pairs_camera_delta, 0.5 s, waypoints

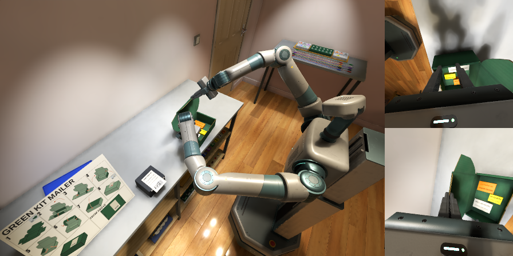R 6 -199 1175, -60 25 76, 62 74 25, 2. L 5 54 1180, 16 39 91, -87 -39 32, 44. Base. Camera 1845, 4 -68 -73

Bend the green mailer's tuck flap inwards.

R: position x=-7 y=+21 z=+28 rotation rx=+13.8 ry=-17.0 rz=+16.3 grip=+1 | L: position x=-1 y=+7 z=+6 rotation rx=-0.6 ry=-0.2 rz=+0.1 grip=+1 | base forward=+0 left=+0 turn_left=+0.0
